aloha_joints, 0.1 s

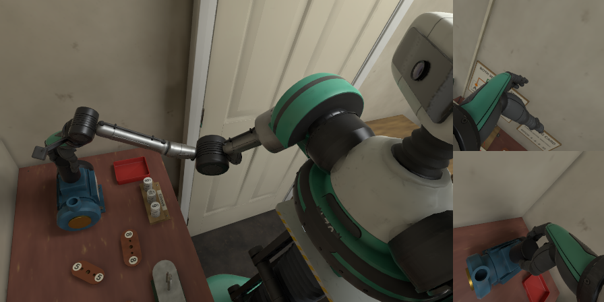R joints 31 21 7 79 -7 -83 36, 558 -473 1055, 0 0 -100, 63 -78 0, 42, tips 15 19 124, 24 77 125, 6 77 125, -9 40 60, -21 40 55. L joints 38 22 -8 134 16 -88 95, 504 163 1430, 70 -65 -30, -70 -71 -8, 96, tips 15 12 123, 21 -106 124, 4 -106 125, -13 -107 122, -28 -104 102. Torso joints 438. Base. Camera 419 119 1671, -39 -61 -69, -91 38 18
[0.671, 0.393, -0.134, 2.333, 0.285, -1.530, 1.663, 1.00, 0.015, 0.012, 0.123, 0.021, -0.106, 0.124, 0.004, -0.106, 0.125, -0.013, -0.107, 0.122, -0.028, -0.104, 0.102, 0.544, 0.372, 0.131, 1.382, -0.123, -1.453, 0.626, 0.44, 0.015, 0.019, 0.124, 0.024, 0.077, 0.125, 0.006, 0.077, 0.125, -0.009, 0.040, 0.060, -0.021, 0.040, 0.055, 0.438, 0.000, 0.000, 0.000]

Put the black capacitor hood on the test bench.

[0.666, 0.394, -0.131, 2.334, 0.286, -1.528, 1.663, 1.00, 0.015, 0.012, 0.123, 0.021, -0.106, 0.124, 0.004, -0.106, 0.125, -0.013, -0.107, 0.122, -0.028, -0.104, 0.102, 0.480, 0.474, 0.174, 1.410, 0.264, -1.332, 0.145, 0.29, 0.019, 0.057, 0.111, 0.022, 0.056, 0.120, 0.006, 0.057, 0.119, -0.009, 0.040, 0.058, -0.021, 0.040, 0.053, 0.439, 0.000, 0.000, 0.000]
